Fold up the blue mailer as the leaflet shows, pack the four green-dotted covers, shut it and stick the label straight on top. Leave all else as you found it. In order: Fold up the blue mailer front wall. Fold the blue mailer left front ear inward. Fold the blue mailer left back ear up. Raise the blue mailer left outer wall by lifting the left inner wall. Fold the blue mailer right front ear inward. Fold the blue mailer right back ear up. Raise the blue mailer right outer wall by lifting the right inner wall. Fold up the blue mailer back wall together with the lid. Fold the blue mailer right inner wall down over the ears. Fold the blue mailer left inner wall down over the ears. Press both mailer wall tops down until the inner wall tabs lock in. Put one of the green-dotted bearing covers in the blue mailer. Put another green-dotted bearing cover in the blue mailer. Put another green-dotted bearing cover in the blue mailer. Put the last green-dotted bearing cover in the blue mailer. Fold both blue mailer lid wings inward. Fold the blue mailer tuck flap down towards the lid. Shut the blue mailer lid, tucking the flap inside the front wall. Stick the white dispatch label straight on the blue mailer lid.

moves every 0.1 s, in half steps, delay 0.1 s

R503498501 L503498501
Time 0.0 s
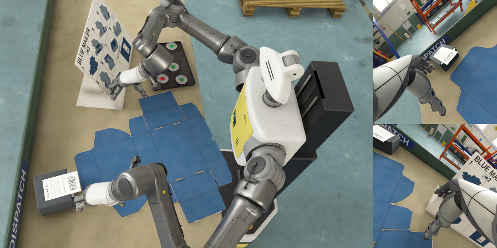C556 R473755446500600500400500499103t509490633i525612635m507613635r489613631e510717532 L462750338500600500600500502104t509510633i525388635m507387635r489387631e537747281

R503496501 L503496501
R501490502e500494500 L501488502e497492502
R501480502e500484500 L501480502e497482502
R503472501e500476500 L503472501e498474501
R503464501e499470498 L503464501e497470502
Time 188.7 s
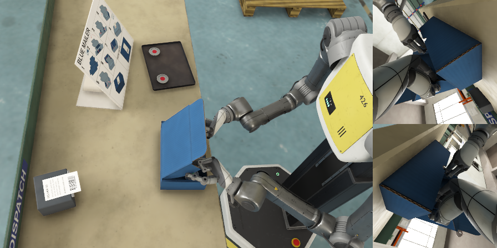C556 R531755416400499508492492401018t515531634i525566635m507566634r489545566e663754470 L531753368401498490510504401000t517460632i522446633m507446632r489453560e665755317

R503498501 Lt494470485
R517498504502496499500t500501501 Lt494470485
R534498504503494498500t500502501 Lt493470485
R555498507507490496500t501504500 Lt493470485
R568496509509488496500t501505500 Lt493470485
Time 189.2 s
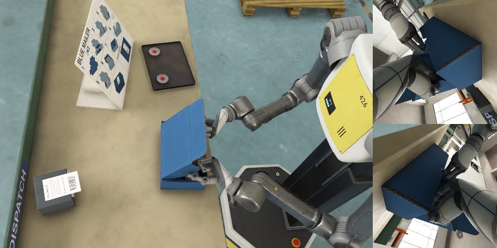C556 R534755416400500505495494400023t515528635i526568636m507568635r489543571e665752473 L531753368401498490510504401000t517460632i522446633m507446632r489453560e665755317

R564490506508486497500 Lt493470485
R551484505506484498500 Lt493470485
R534472502503482501500 Lt492470485
R523458499500478504500 Lt492470485
R517440496498472508500 Lt492470485
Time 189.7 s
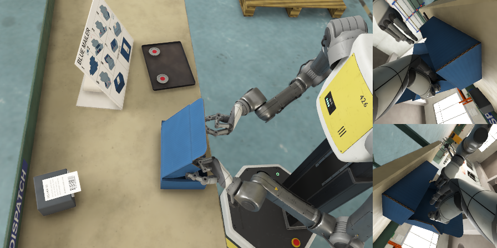C556 R549751417400502492508500400018t516533635i526568636m507568635r489543571e670745491 L532753368400498490510504401000t517459632i522446633m507445632r489453560e665755317

R515428497497466509500 Lt492470485
R514422496498464511500 Lt492470485
R513424494498464511500 Lt492470485
R512430490497470509500 Lt492470485m499502499
R511436484497480509500 Lt492470485
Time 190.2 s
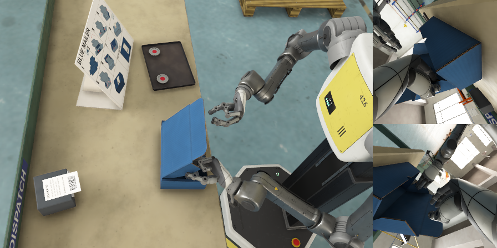C556 R553733415407494464537500407018t516533635i526568636m507568635r489543571e651730518 L532753368400498490510504401000t517460632i522446633m507445632r489453559e665755317

R507434467497492509500 Lt492470485
R505434452497502509500 Lt492470485
R501448450497508509500 Lt492470485
R497466452497508507500 Lt492470485
R491486446498508504500 Lt492468484i498518491m500505498
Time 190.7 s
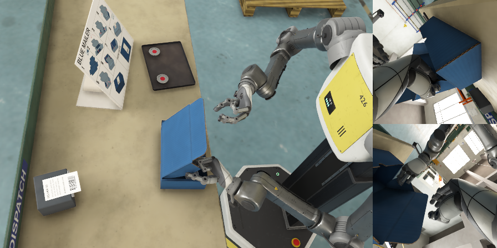C556 R554717406410486459542500409018t516533635i526568636m507568635r489543571e643732516 L532753368401498490510504401000t517459632i522446634m506445632r489453559e665755317

R485500440498510504500e495560415 Lt492468484
R485504448499508503500e500552422 Lt492468485i497518492
R491504460499506503500e498534442 Lt492468484i497517492
R496502479e498516471 Lt492468484i496516492
R498500494e497504492 Lt492468485i496514493
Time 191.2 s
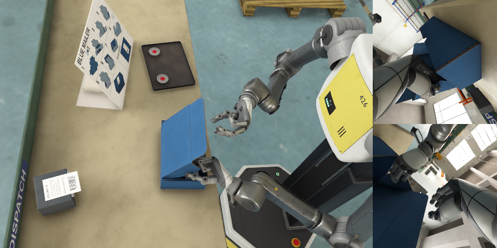C556 R551715393408482466534500406018t516533635i526568636m507568635r489543571e642746497 L532753368400498490510504401000t517460632i525447634m506446633r489453560e665755317

Re498500501 Lt492468485i496515493
Lt492468484i495512494
Lt492467484m500504499
Lt492468485i496516492
R498498501 Lt492467484i496519491m500505498
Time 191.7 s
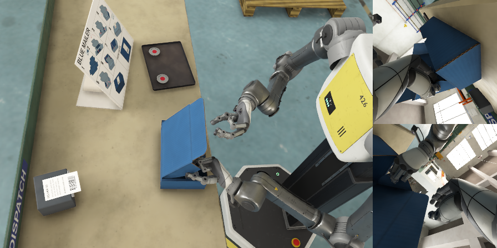C556 R550716392408482466534500406018t516533635i526568636m507568635r489543571e642746496 L532753368400499490510504401000t517459633i524446635m506445633r489453560e665755317

R491496501 Lt492467484i496518491
R485494503 Lt492467484i495517492
R481494503500498500500 Lt492467484
R479492501 Lt492467484
R478492502 Lt492467484
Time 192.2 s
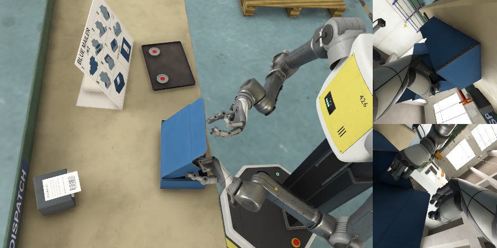C556 R547715392408482465535500406018t516533635i526568636m507568635r489543571e638745497 L532753368400499490509504401000t517460633i526447635m506446633r489453560e665755317

R478492502 Lt492467484i495516492
R479492501 Lt492467484
R479494501 Lt492467484i495517491
R481498503t500500499 Lt492467484i495518491
R492506503 Lt492467484
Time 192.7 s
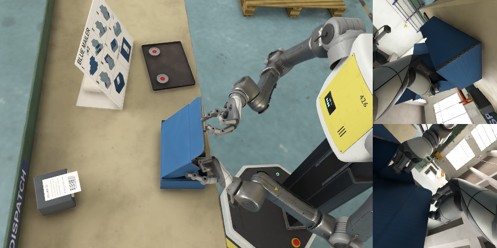C556 R541713393408482465535500406018t516533635i526568636m507568635r489543571e631744498 L532753368400499491509504401000t517460633i525447635m506445633r489453560e664755317

R506516501 Lt492467484
R514524500 Lt492467484i495516492
R519532500501500497500t500502500 Lt492467484
R522540500i499501500 Lt492467484i495517491
R521544499t501504500 Lt492467484i495517491
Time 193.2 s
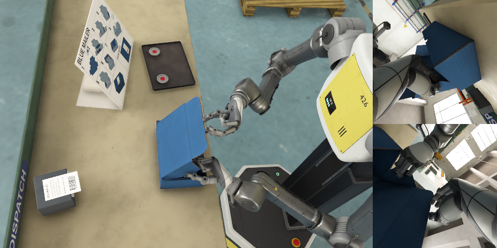C556 R544717394408482465535501406021t515530635i526567636m507568635r489543571e634744498 L532753368400499490509504401000t517460633i525447635m506445633r489453560e664755317

R517546496t501505499 Lt492467484i495517491
R509548492501500494500t501506499i501500500 Lt492467484i495518491
R501540487502502492500t501508499 Lt492467484i495516492
R499532487503506486500t502509498 Lt492466484i495514493
R497528488504510481500t502510498 Lt493466483
